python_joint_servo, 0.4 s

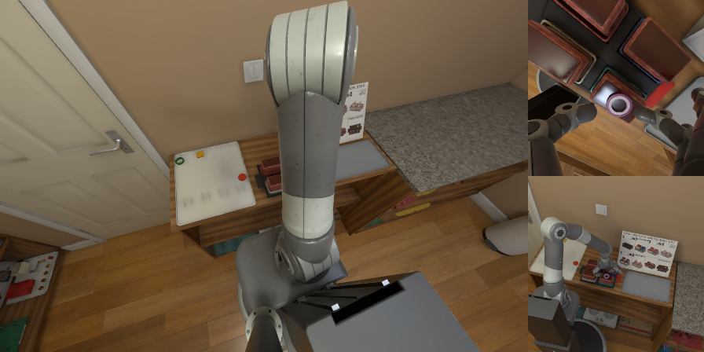R joints -7 20 -43 129 10 44 -3, 400 -212 110, 0 0 -100, 51 -86 0, 51, tips 0 -38 160, 30 112 166, 0 36 163, -30 112 166. Torso joints 793. Base. Camera 6 132 789, 51 -19 -84, -34 -94 0
arm.servo_j([-0.118, 0.341, -0.742, 2.256, 0.174, 0.768, -0.055])
arm.gripper.move(0.051)
arm.move_thumb(0.000, -0.038, 0.160)
arm.move_index(0.030, 0.112, 0.166)
arm.move_middle(0.000, 0.036, 0.163)
arm.move_ring(-0.030, 0.112, 0.166)
torso.move(0.793)
base.move(0.000, 0.000, 0.000)

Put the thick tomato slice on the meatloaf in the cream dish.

arm.servo_j([-0.236, 0.279, -0.687, 2.257, 0.064, 0.799, -0.079])
arm.gripper.move(0.052)
arm.move_thumb(0.000, -0.039, 0.160)
arm.move_index(0.030, 0.124, 0.158)
arm.move_ring(-0.030, 0.125, 0.157)
